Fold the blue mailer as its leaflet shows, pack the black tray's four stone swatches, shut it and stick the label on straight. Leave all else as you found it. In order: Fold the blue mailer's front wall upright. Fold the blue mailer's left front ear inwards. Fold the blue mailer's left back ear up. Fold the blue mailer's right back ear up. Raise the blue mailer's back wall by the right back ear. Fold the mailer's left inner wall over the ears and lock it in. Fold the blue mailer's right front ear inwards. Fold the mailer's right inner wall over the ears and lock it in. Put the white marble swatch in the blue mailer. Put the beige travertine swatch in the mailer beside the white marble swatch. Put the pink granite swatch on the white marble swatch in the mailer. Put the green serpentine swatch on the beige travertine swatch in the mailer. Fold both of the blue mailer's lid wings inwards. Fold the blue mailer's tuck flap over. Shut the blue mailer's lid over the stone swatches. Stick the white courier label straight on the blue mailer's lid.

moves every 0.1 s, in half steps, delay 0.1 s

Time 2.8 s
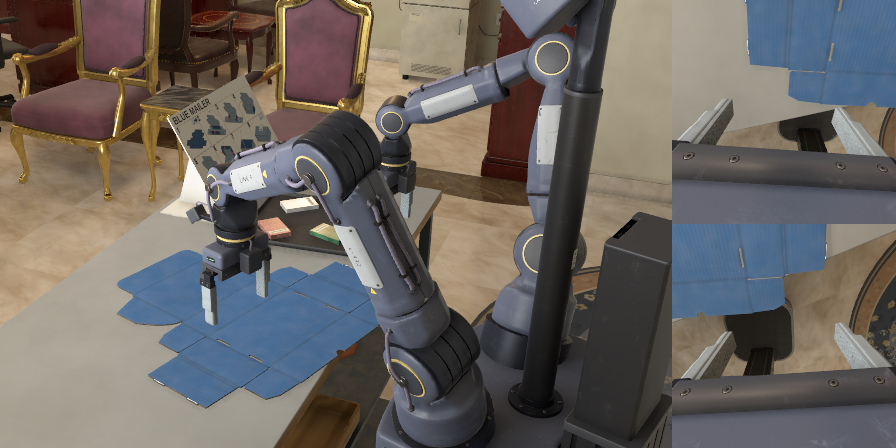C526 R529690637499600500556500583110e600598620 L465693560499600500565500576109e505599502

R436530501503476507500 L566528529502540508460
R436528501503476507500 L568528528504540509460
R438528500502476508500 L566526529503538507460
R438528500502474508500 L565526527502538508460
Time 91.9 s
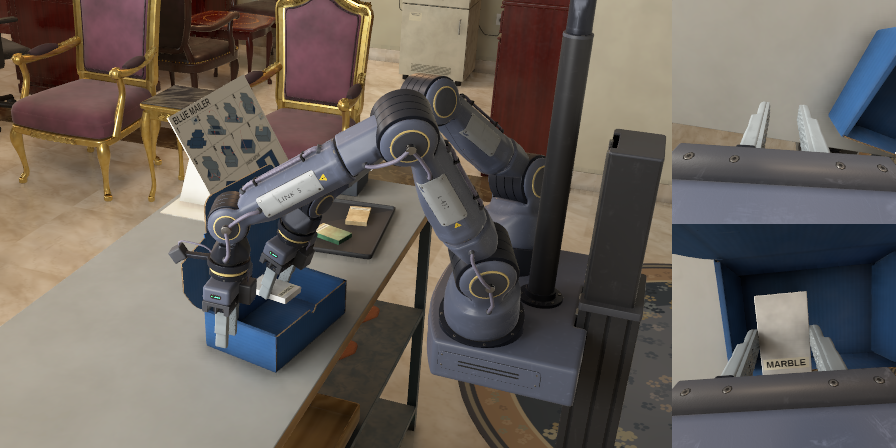C526 R475707601470594517550500586054e547622639 L458705554493600501523500597030e530606551

R499502503
R491526509500502500500
R481554515
R484572514
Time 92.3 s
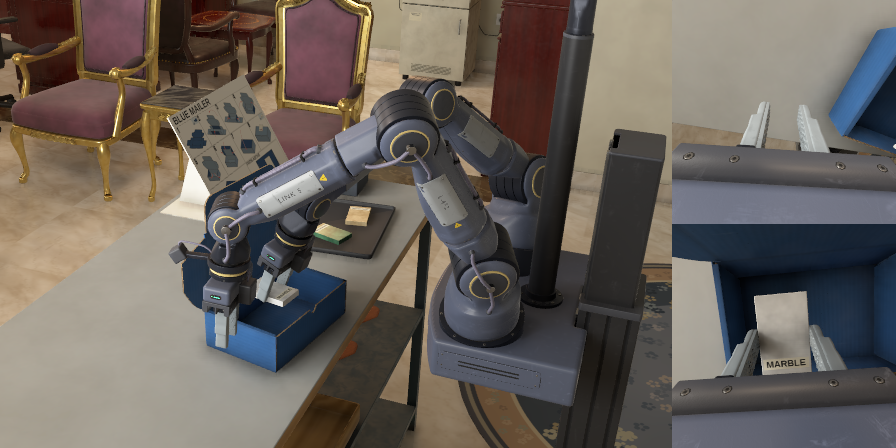C526 R473711602471594517551500586054e546624639 L458705554493600501523500597030e530606551

R494574505
R503578501e477540488
R503574501
R503560501
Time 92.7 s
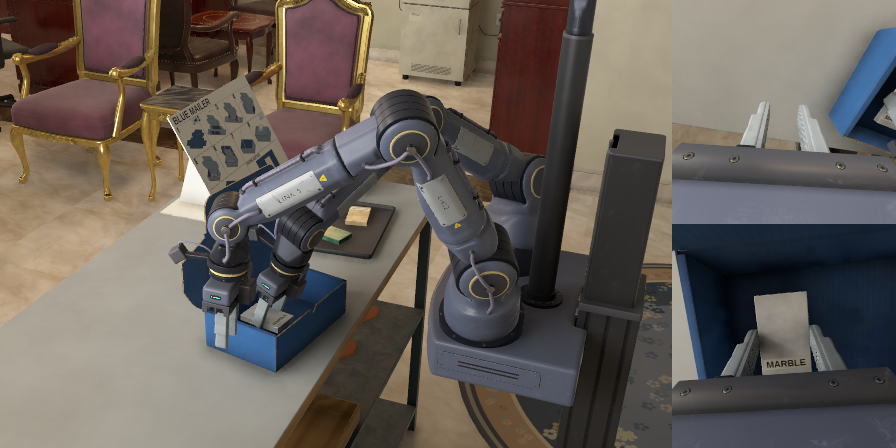C526 R471726603471594518551500586054e541631637 L458705554493600501523500597030e530606551

R503538501
R503520501
R503510503500500500513
hold
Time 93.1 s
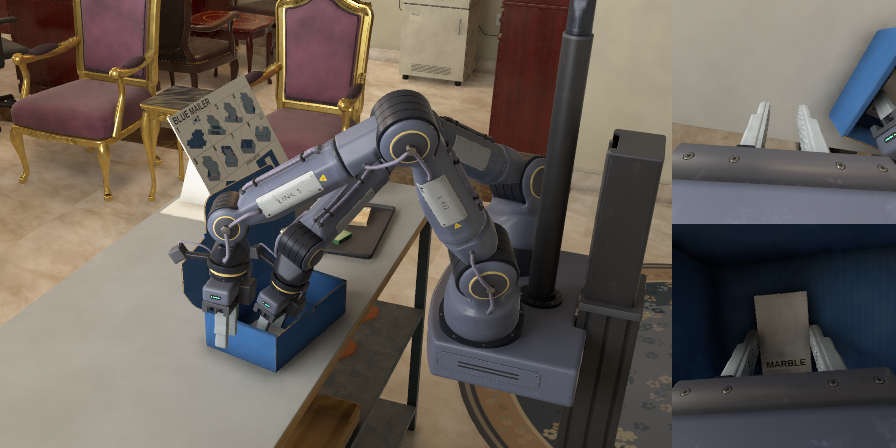C526 R471734603471594517551500586054e539636635 L458705554493600501523500597030e530606551

hold
hold
R503502501500500500500
hold
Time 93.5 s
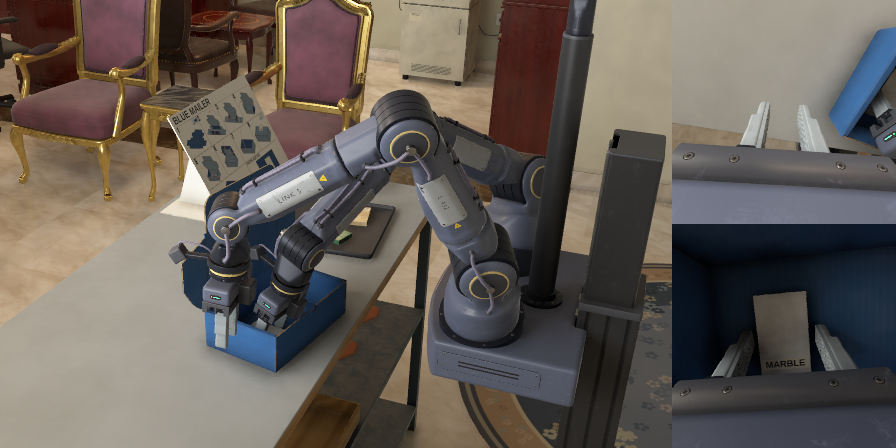C526 R471735603471594518551500586067e539636635 L458705554493600501523500597030e530606551

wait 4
R503496503
hold
R503498503
hold
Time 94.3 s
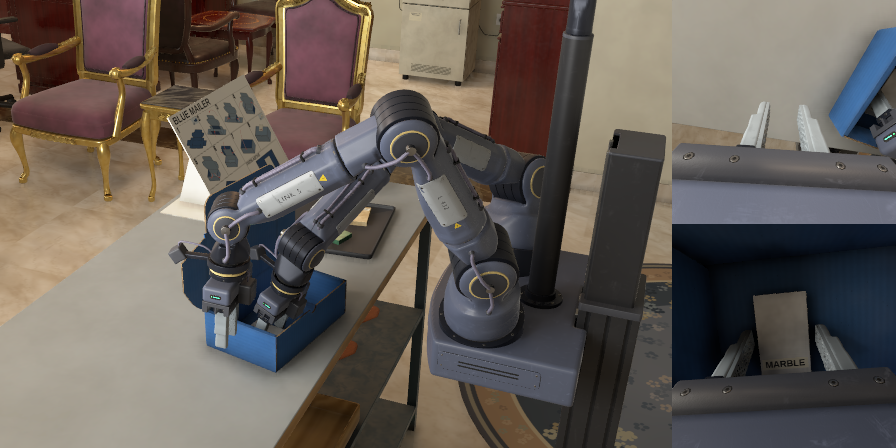C526 R471735603471594518551500586067e539636635 L458705554493600501523500597030e530606551

hold
hold
R501452502
R501406502
R503378501
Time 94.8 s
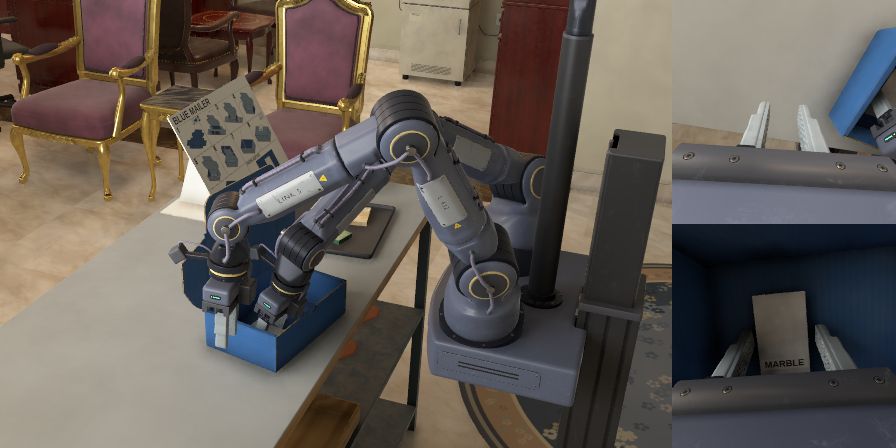C526 R471733603471594518551499586067e540635635 L458705554494600501523500597030e530606551

R508390507
R519406533497508499500
R535432563495516498500
R547464588494522496500
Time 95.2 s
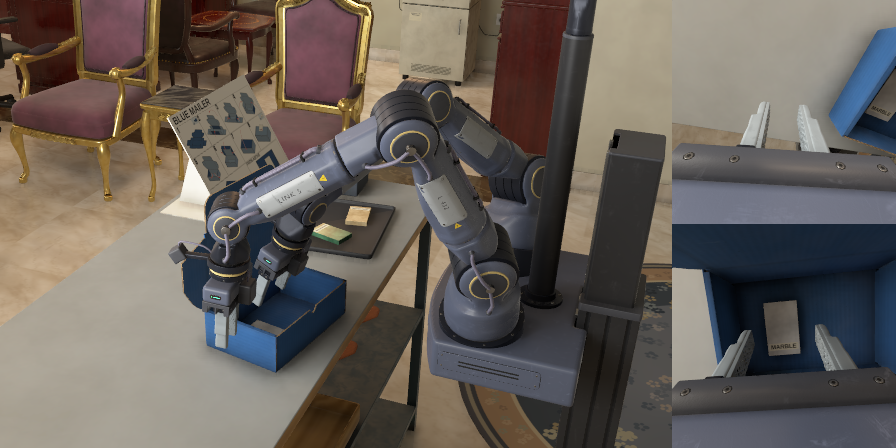C526 R473710605471594517552501585067e545623641 L458705554494600501523500597030e530606551

R554482598494526496506
R556496602494526496500
R557496606494526496500e532454569
R556496604493526494500
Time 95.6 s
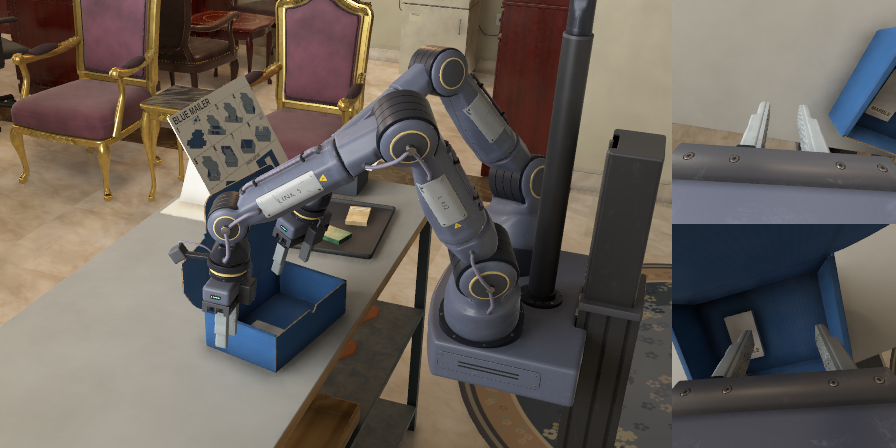C526 R482705624476595517566503575067e553611654 L458705554494600501523500597030e530606551

R556496604491528495500
R556496602492526497500
R555496605494526496500
R551498602494526496500
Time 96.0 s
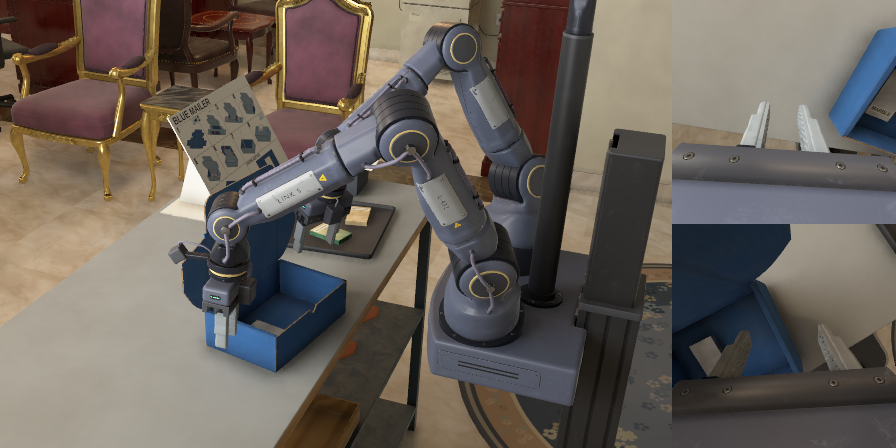C526 R494705646481597516579505561073e561603668 L458705554494600501523500597030e530606551

R548502605493526494500
R542504606493526494500
R539506610494526496500
R535508609492526497500
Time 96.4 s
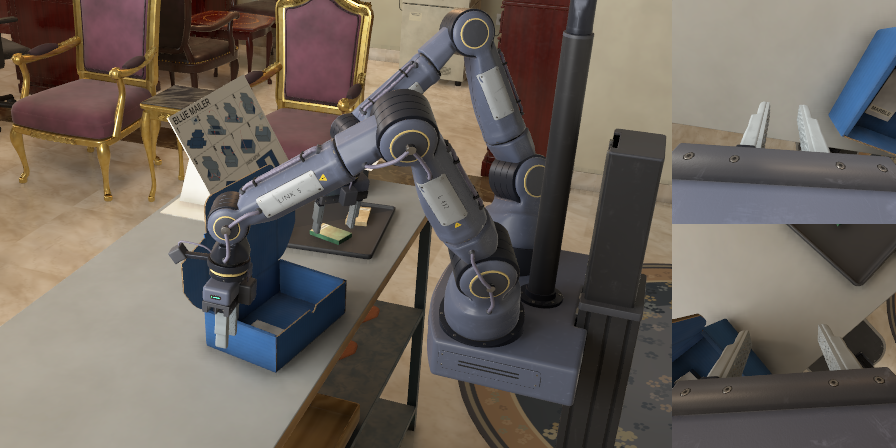C526 R503705667487598514589505546073e568599680 L458705554494600501523500597030e530606551

R530510609492526497500
R525512612494526496500
R522514611494526496500
R520516610494526496500
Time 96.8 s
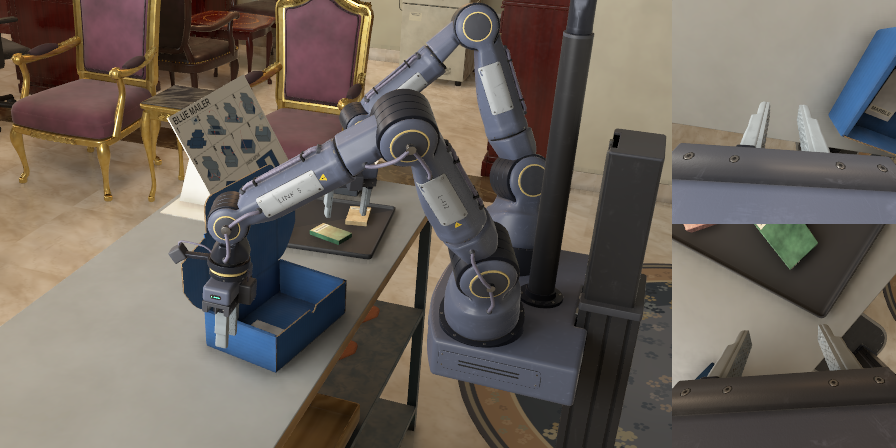C526 R509707689492599510596505528073e573598690 L458705554493600501523500597030e530606551

R520516612494526496500
R518516611494524496500
R519516612492524497500
R518518611492524497500
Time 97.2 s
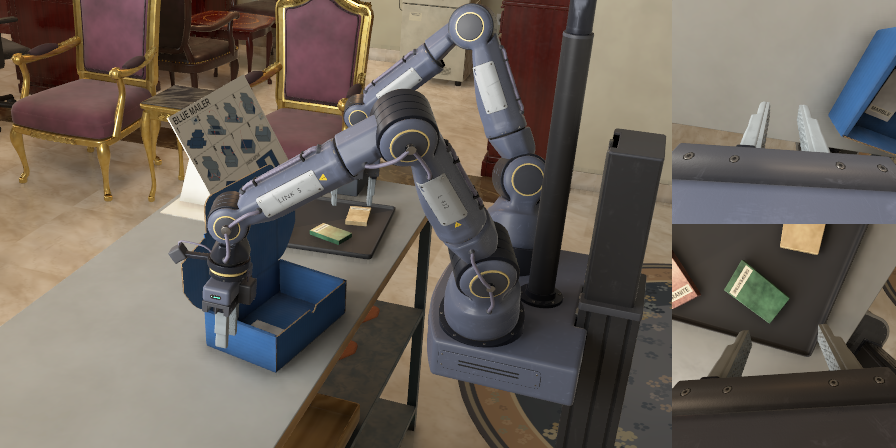C526 R512711712496600507599503510073e573601699 L458705554493600501523500597030e530606551

R520518610494526496500
R519516608495526498500
R518514602495524498500
R513510567
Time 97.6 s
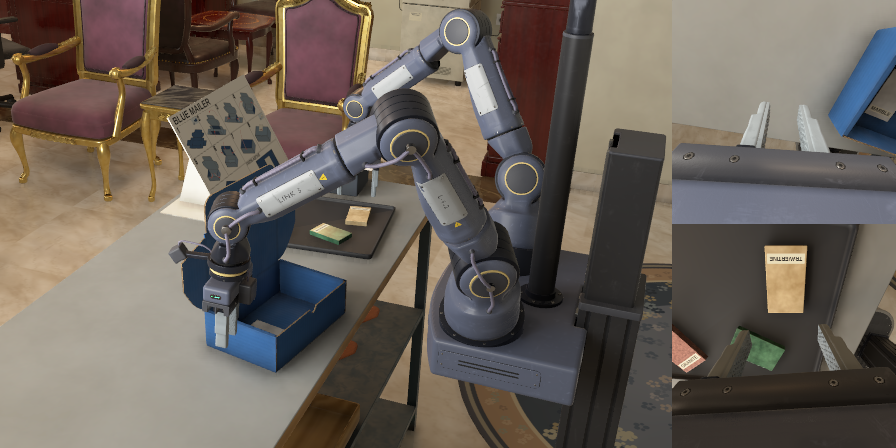C526 R516715735499600502600501492073e571606708 L458705554493600501523500597030e530606551

R505504526499506498500
R501498502500500500500
hold
hold
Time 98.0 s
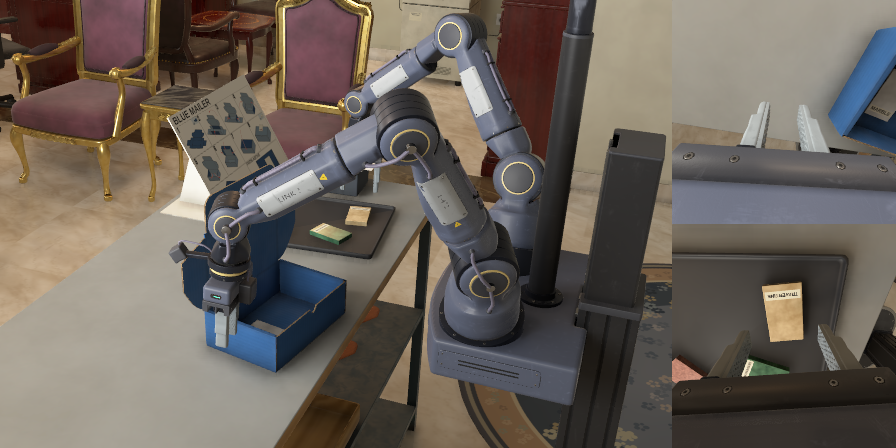C526 R517716743500600500599500485073e569608711 L458705554493600501523500597030e530606551

hold
hold
R501500497
hold
R501500497
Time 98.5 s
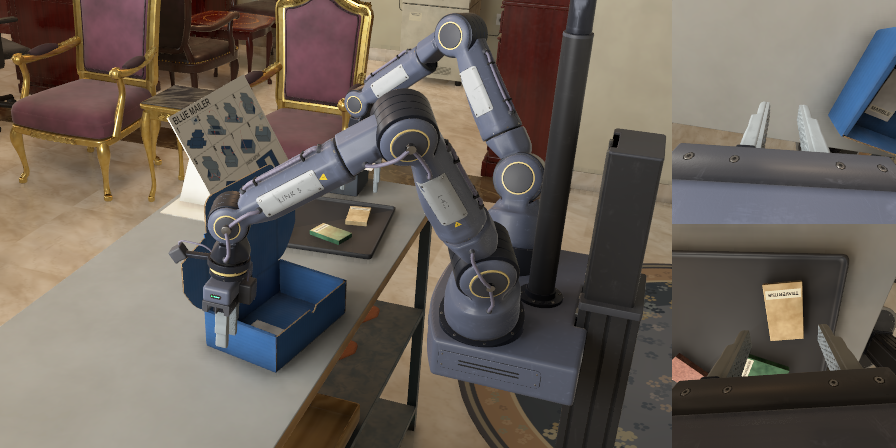C526 R517716743500600500599500486073e570608711 L458705554493600501523500597030e530606551

hold
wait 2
R502532499
R502564499
R503578501
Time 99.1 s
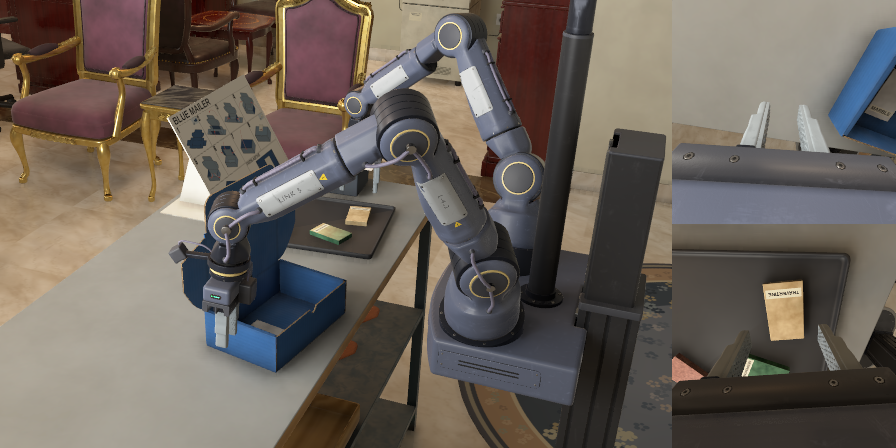C526 R517718743500600500599500486073e568609712 L458705554493600501523500597030e530606551

R501564502
R502548499
R504532498e489518514
R502518499
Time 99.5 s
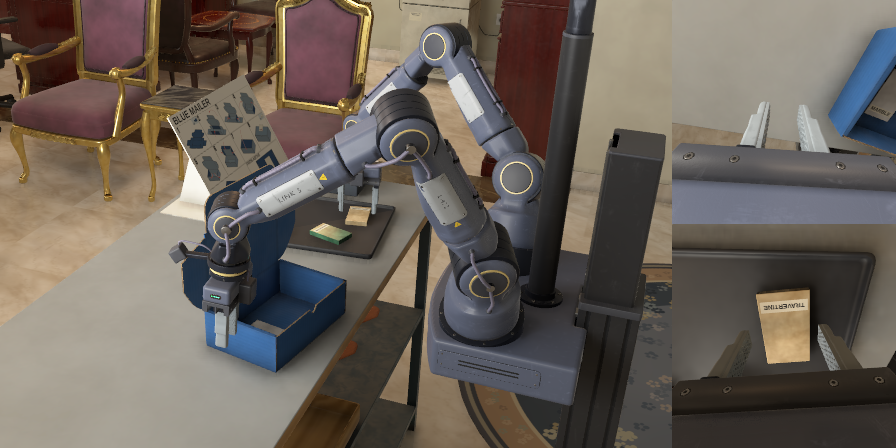C526 R517732743500600500599500486073e561615715 L458705554493600501523500597030e530606551

R503510501
hold
R502500499
R502498499500500500460
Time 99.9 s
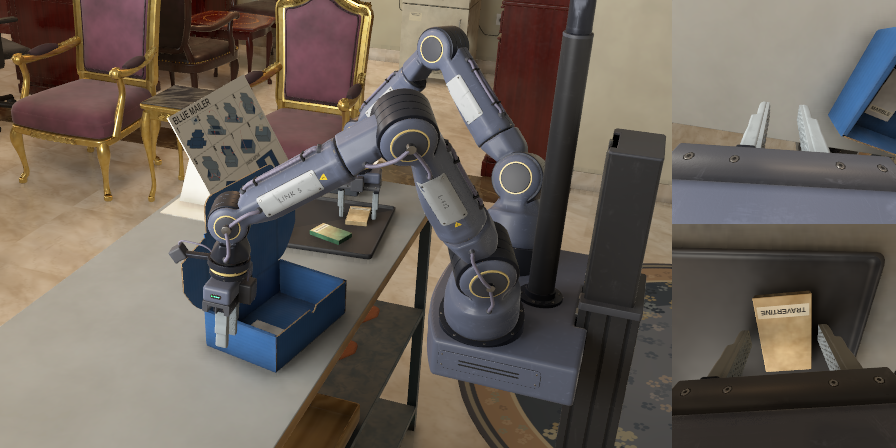C526 R517735743500600500599500486073e561617716 L458705554493600501523500597030e530606551

R502498499500500500460
R502498499500500500460
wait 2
R503500501500500500460
R503500501500500500490
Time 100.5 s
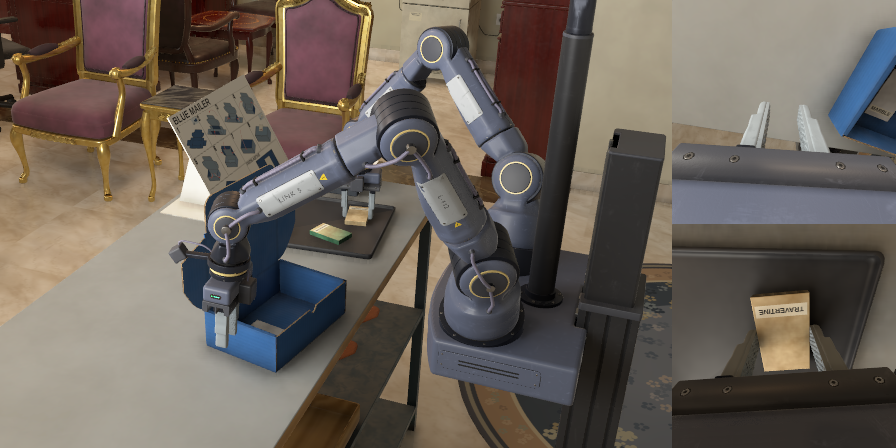C526 R517735743500600500599500486055e561617716 L458705554493600501523500597030e530606551

R503500501500500500490
R502500499500500500490
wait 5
R503484501
R502466499
R500430496501498502500 L502498499
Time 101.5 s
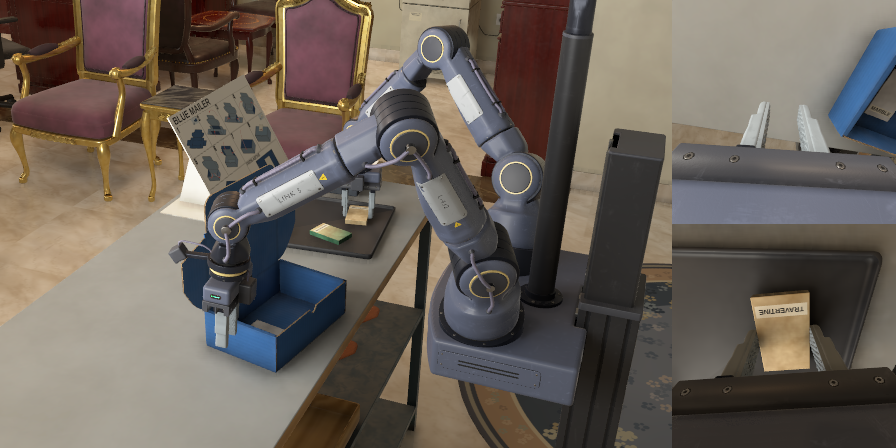C526 R517733743500600500599500486054e561616716 L458705554493600501523500597030e530606551

R499406483501496502500
R497412451500488500500
R497436416500478500500
R495460394500472500500
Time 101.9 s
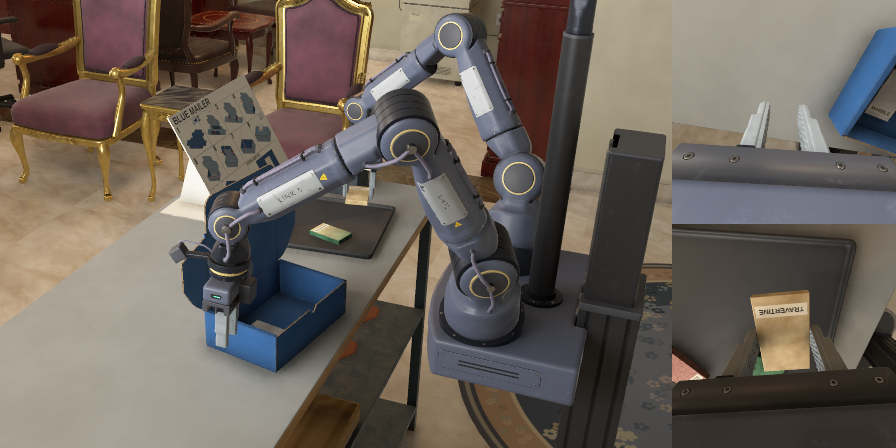C526 R516717736500600500600500492054e569608711 L458705554493600501523500597030e530606551

R494470386500470500500
R496476385499470498500
R494476386500472500500
R495476388500472500500
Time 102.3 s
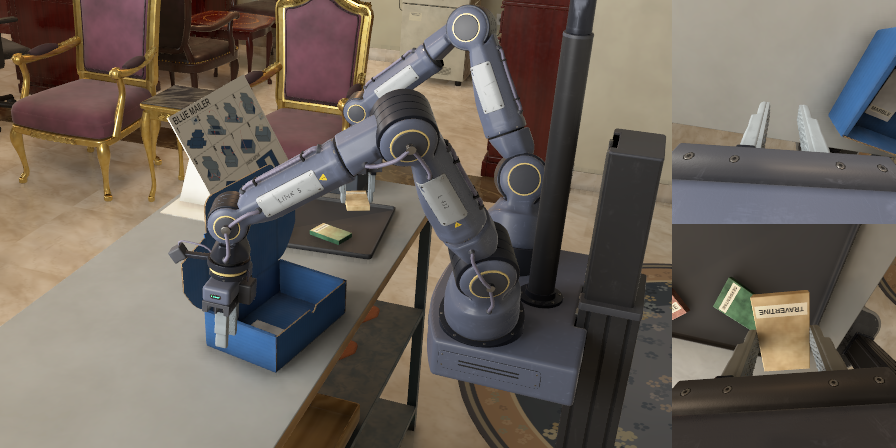C526 R515711713500600501599500513054e574602703 L458705554493600501523500597030e530606551

R492476387500470500500
R490478388497470499500
R486482388497470499500
R480486388500470500500
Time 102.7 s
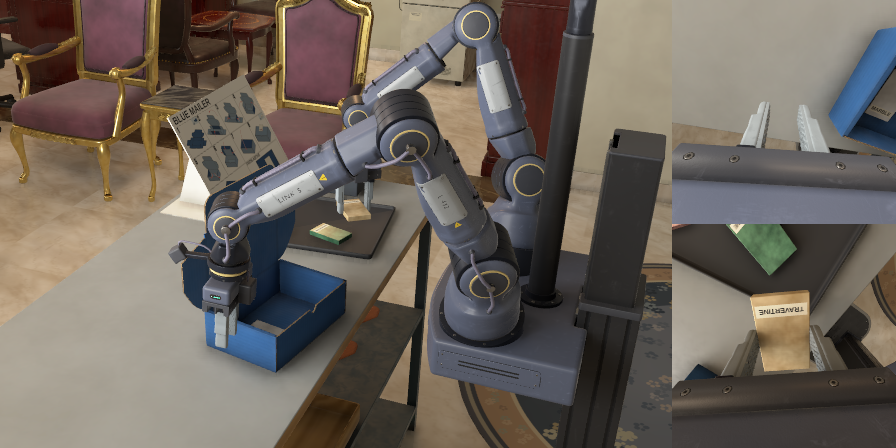C526 R513707693500600501595500531054e575600696 L458705554493600501523500597030e530606551

R474488386500470500500
R470492391498470501500
R465494391498470501500
R459498391500470500500
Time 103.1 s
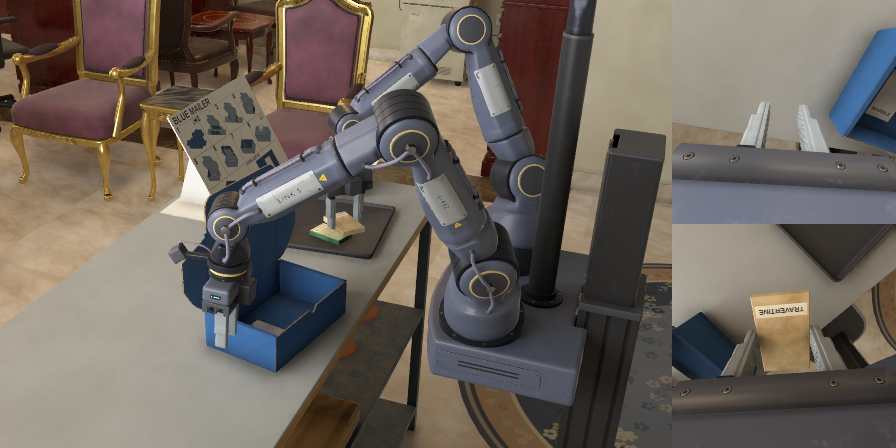C526 R508705670500600500586500550054e569600688 L458705554493600501523500597030e530606551

R455502393500470500500
R452504396498470501500e442532454
R453504398499470503500e443534453
R452502396499470503500
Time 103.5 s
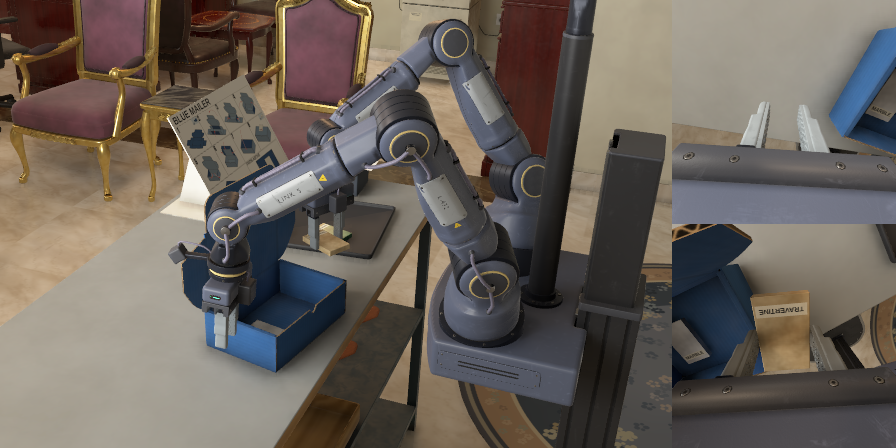C526 R499706648501600501574499567054e558605678 L458705554493600501523500597030e530606551

R452502396498470501500
R452504396498470501500
R455504402500472500500
R472502438501482502500
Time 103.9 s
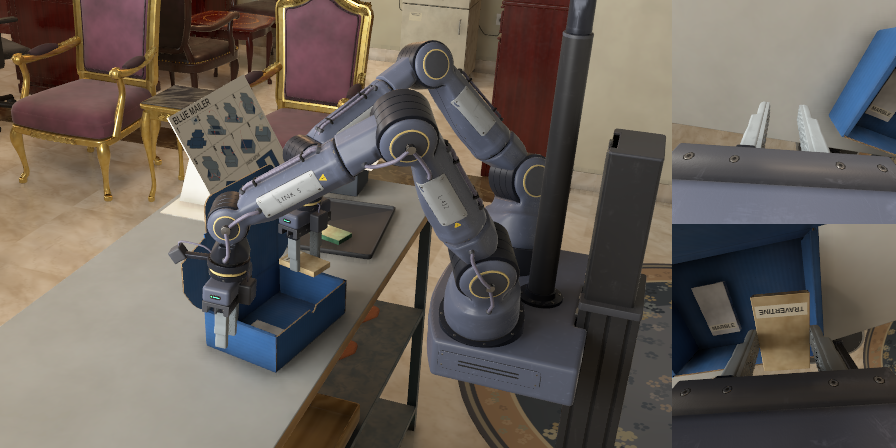C526 R487707624500600500556500583054e547613666 L458705554493600501523500597030e530606551

R490500478
hold
R503496503498500501500
R502502504
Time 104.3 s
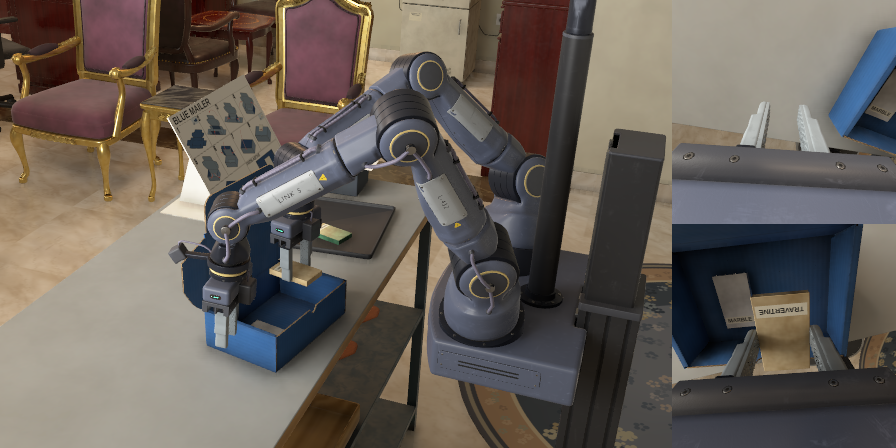C526 R485708618500600501551500586054e543618661 L458705554493600501523500597030e530606551

R491526509
R481554515
R482572513
R494576507
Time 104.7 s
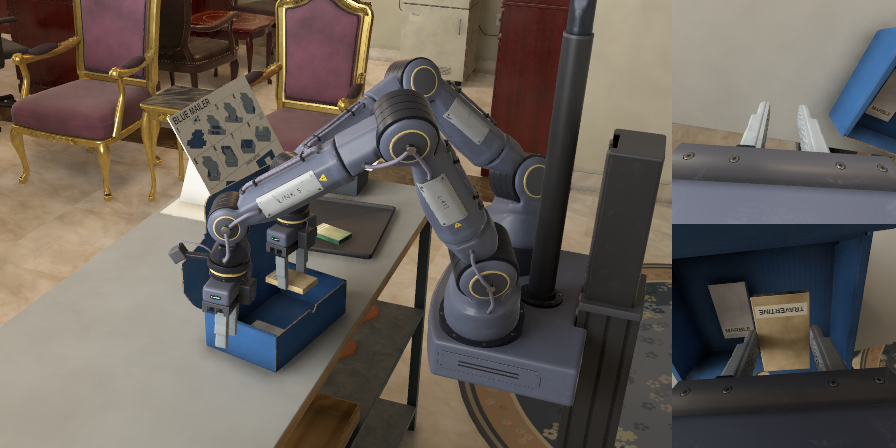C526 R482713620500600500551500586054e541620661 L458705554493600501523500597030e530606551

R503578501
R505576502
R503556501
R501536502
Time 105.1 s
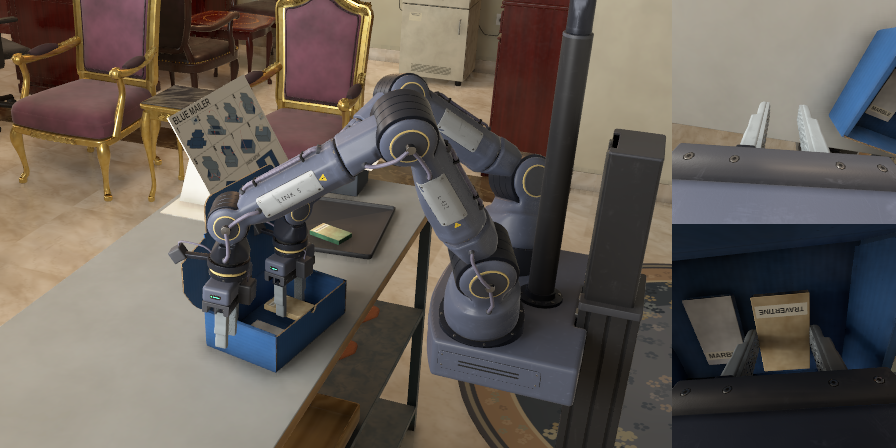C526 R482731620500600500551500586054e535628658 L458705554493600501523500597030e530606551

R501518502
R503512501500500500513
R503504501
hold
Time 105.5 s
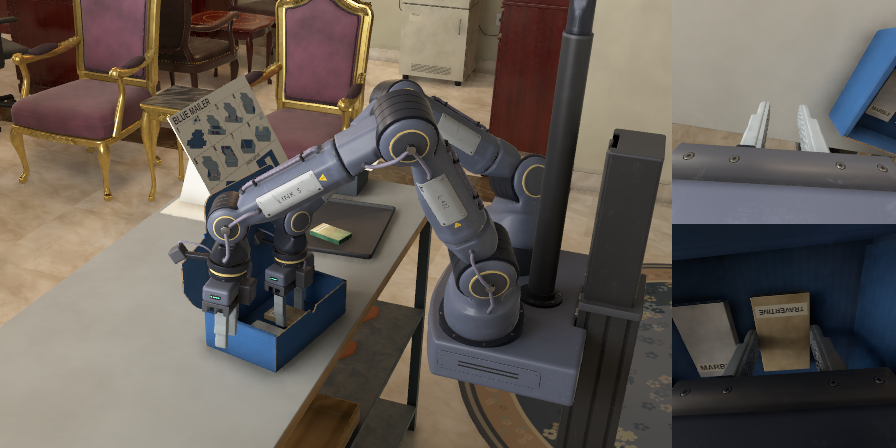C526 R481735620500600500551500586054e534631657 L458705554493600501523500597030e530606551

hold
hold
hold
hold
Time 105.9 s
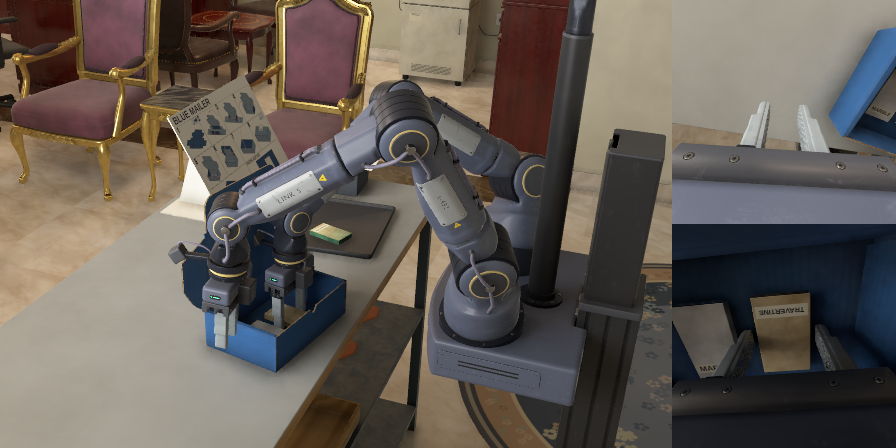C526 R481735620500600500551500586067e533631657 L458705554493600501523500597030e530606551

hold
hold
hold
R503498503
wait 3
R503452501
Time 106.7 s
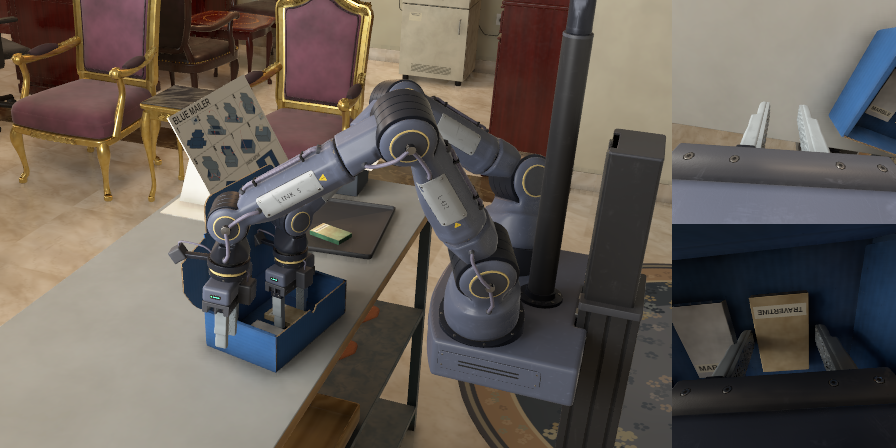C526 R482735620500600500551500586067e534631657 L458705554493600501523500597030e530606551

R503408501
R503382501
R507388506e530458522
R518398525500502500500
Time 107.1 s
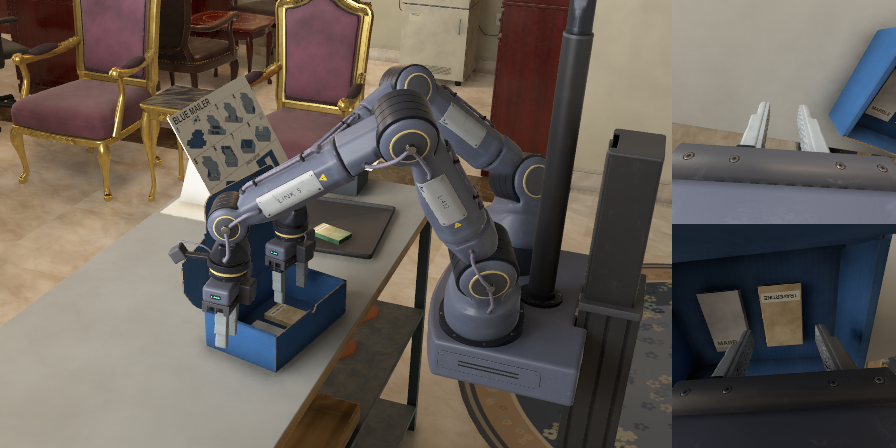C526 R482718621500600500551500586067e538624660 L458705554493600501523500597030e530606551

R535414548503506501500
R551438569503510501500
R558450583503512503506
R558464597503514503500
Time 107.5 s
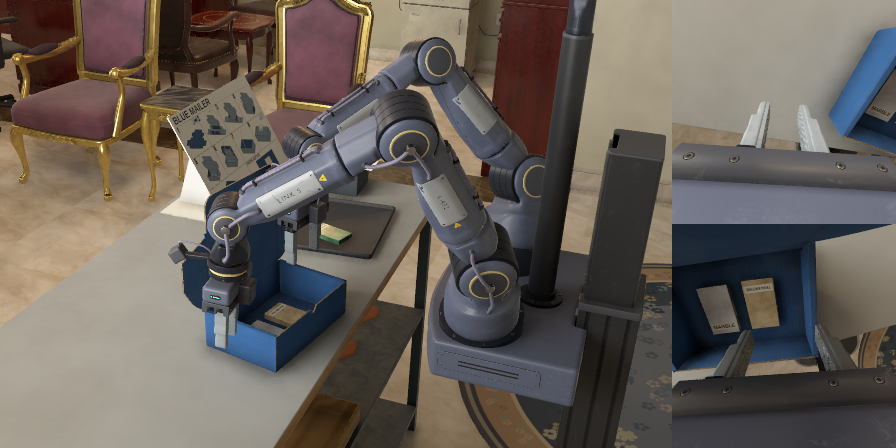C526 R489702631499600501555500583067e548612668 L458705554494600501523500597030e530606551

R551468597503514503500
R540474602503516503500
R528478608503518503500
R515484614505518502500
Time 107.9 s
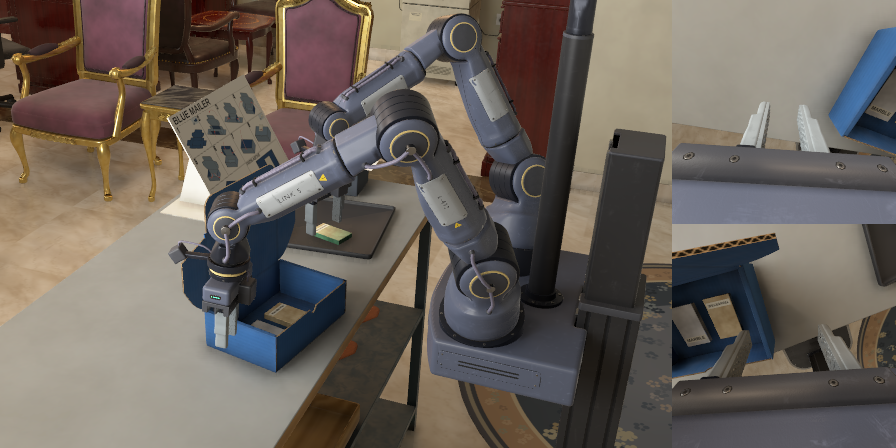C526 R498696651496600504564500577073e561603679 L458705554494600501523500597030e530606551

R503490613505518502500
R492494616505518502500
R483500611503518503500
R474508611504518505500
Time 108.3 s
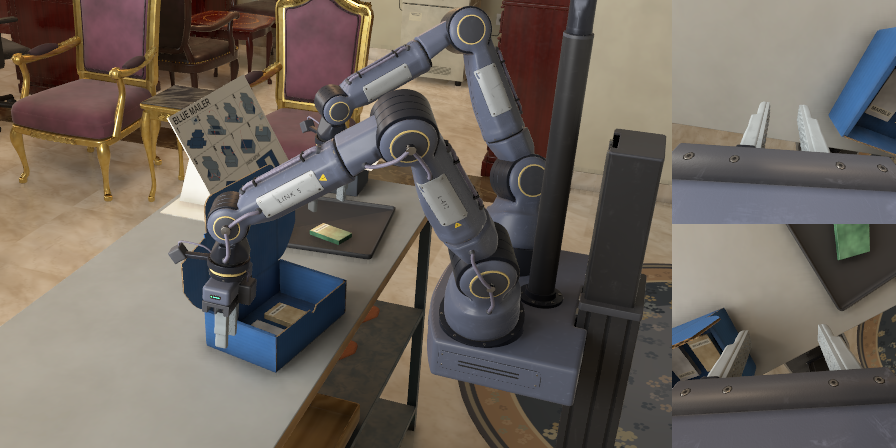C526 R498694672495600507572499569073e568600688 L458705554493600501523500597030e530606551

R466514608504518505500
R460522600504518505500
R451530595504518505500
R443538586504516505500
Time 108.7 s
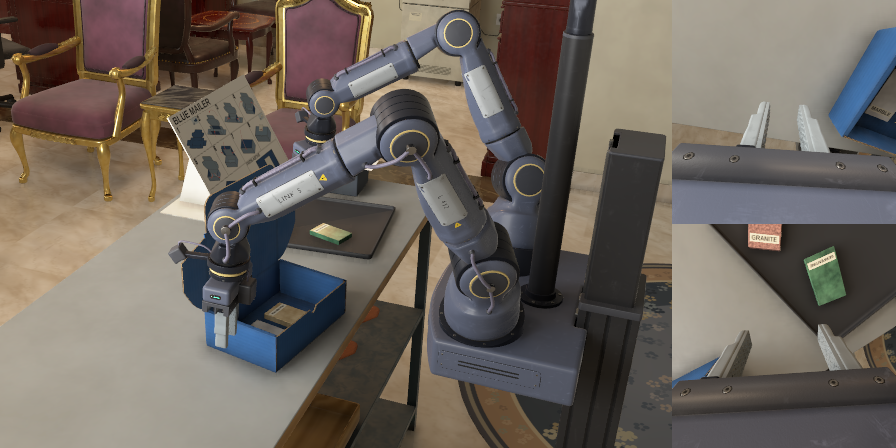C526 R491697694494599510581499559073e565603693 L458705554493600501523500597030e530606551

R435544583503514503500
R430550574503514503500
R431552569503512503500
R427554566504512505500
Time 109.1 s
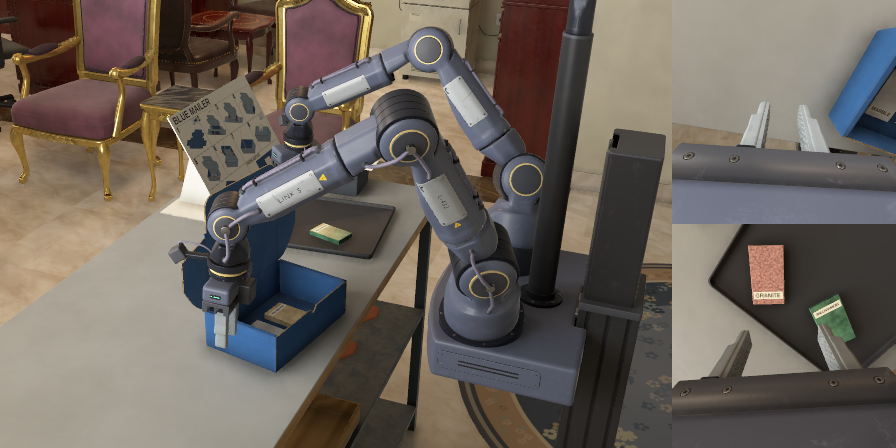C526 R478706710493599513586499550073e552613697 L458705554493600501523500597030e530606551

R434550561504512505500
R458532539
R484512514
hold
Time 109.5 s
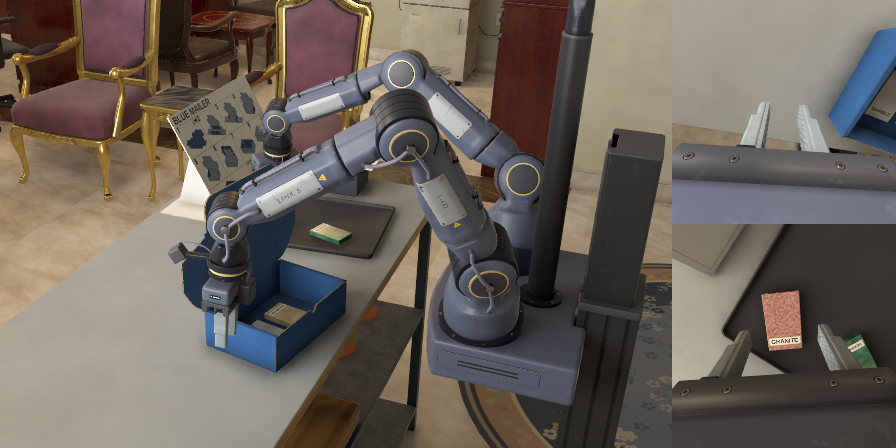C526 R465716723493599516590499543073e540626699 L458705554493600501523500597030e530606551

hold
hold
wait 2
R500498500
hold
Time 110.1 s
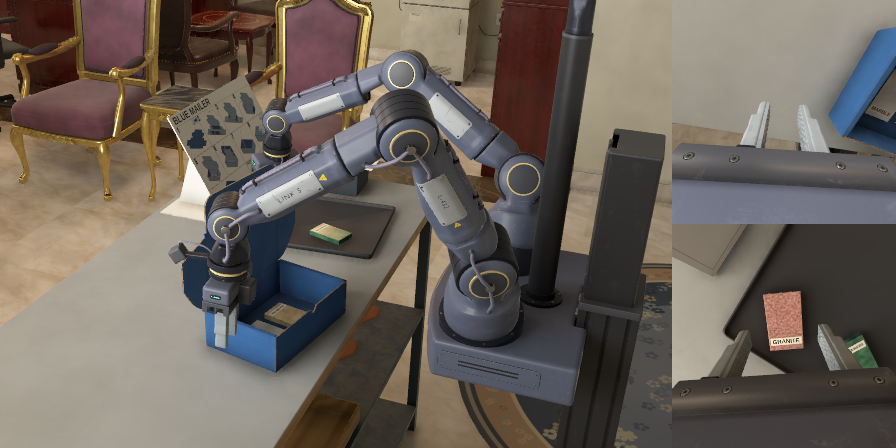C526 R465716722492598516590500544073e540626699 L458705554493600501523500597030e530606551

hold
hold
R504532498
R505564497e483528510
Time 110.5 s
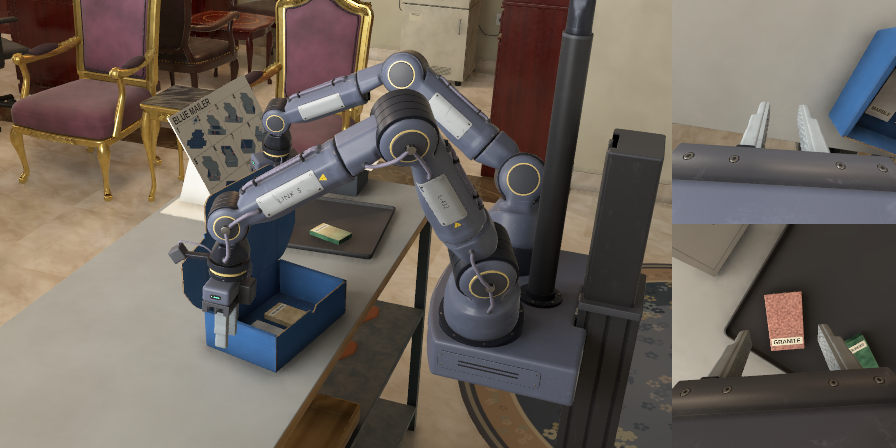C526 R464716722492598516590500544073e540627699 L458705554493600501523500597030e530606551

R504578498
R502564499
R504550498
R504532500
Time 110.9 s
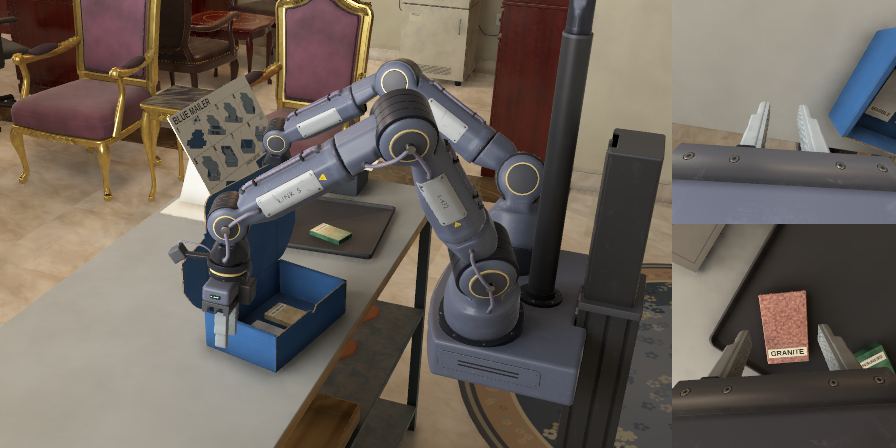C526 R464729722493598516590500544073e536632701 L458705554493600501523500597030e530606551

R503516501
R501508502
R501504502
hold
